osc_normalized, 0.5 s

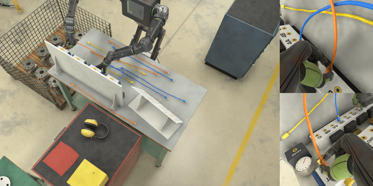R 635 -316 1020, 61 -44 -66, -3 82 -57, 2, tips 14 35 124, 16 60 125, 7 45 62, -10 44 56, -22 41 51. L 638 13 860, 65 28 -70, 5 91 42, 3, tips 15 -35 124, 16 -59 126, 7 -45 63, -10 -43 56, -22 -42 51. Base. Camera 1391 815 2550, -42 -23 -88, -54 84 3

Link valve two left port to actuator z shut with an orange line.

[0.042, -0.005, -0.001, 0.000, 0.000, 0.000, 1.00, 0.000, 0.000, 0.000, 0.000, 0.000, 0.000, 0.000, 0.000, 0.000, 0.000, 0.000, 0.000, 0.000, 0.000, 0.000, 0.049, 0.000, 0.000, 0.000, 0.000, 0.000, 1.00, 0.000, 0.000, 0.000, 0.000, 0.000, 0.000, 0.000, 0.000, 0.000, 0.000, 0.000, 0.000, 0.000, 0.000, 0.000, 0.000, 0.000, 0.000]
